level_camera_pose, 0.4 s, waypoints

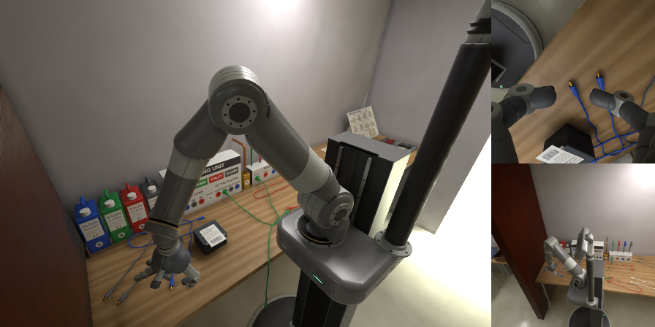R -241 703 461, -5 100 6, -97 -6 23, 38, tips 0 -32 158, 30 125 157, 0 30 160, -30 122 159. Base. Camera 841, -1 48 88, 100 1 0
R440676365495600506403494523038t500500500i500500500m500500500r500500500 B500500500

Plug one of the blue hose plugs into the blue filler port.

R440676366495600506403494523038r500503498 B496500510
